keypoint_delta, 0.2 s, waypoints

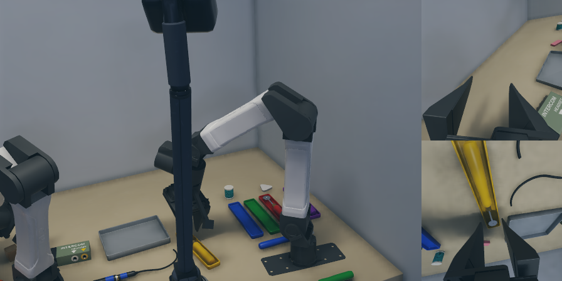R -103 727 1056, -25 94 21, -85 -11 -52, 40. L -502 620 1091, 31 33 89, 73 51 -45, 75. Camera 770, -3 41 91, 100 7 0

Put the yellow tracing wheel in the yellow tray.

R502486499504501503497500498
